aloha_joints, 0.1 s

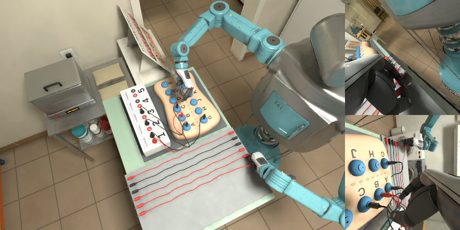R joints 98 90 -95 108 131 -53 -109, 452 -359 1017, 58 11 -81, -16 99 2, 17, tips 15 24 124, 15 70 126, 6 43 74. L joints 46 40 -54 119 82 -79 -48, 334 88 885, 3 -1 -100, 37 93 0, 1, tips 18 -34 106, 19 -57 108, 7 -44 68. Torso joints 304. Base. Camera 757 87 1896, -22 -39 -89, -83 56 -3
[0.811, 0.689, -0.947, 2.083, 1.439, -1.379, -0.842, 0.01, 0.018, -0.034, 0.106, 0.019, -0.057, 0.108, 0.007, -0.044, 0.068, 1.712, 1.567, -1.653, 1.888, 2.278, -0.925, -1.902, 0.18, 0.015, 0.024, 0.124, 0.015, 0.070, 0.126, 0.006, 0.043, 0.074, 0.304, 0.000, 0.000, 0.000]

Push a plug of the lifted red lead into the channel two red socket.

[0.867, 0.691, -0.899, 2.145, 1.451, -1.382, -0.825, 0.01, 0.018, -0.039, 0.104, 0.020, -0.049, 0.105, 0.007, -0.044, 0.068, 1.743, 1.574, -1.604, 1.931, 2.251, -0.962, -1.808, 0.18, 0.015, 0.024, 0.124, 0.015, 0.070, 0.125, 0.006, 0.043, 0.074, 0.304, 0.000, 0.000, 0.000]
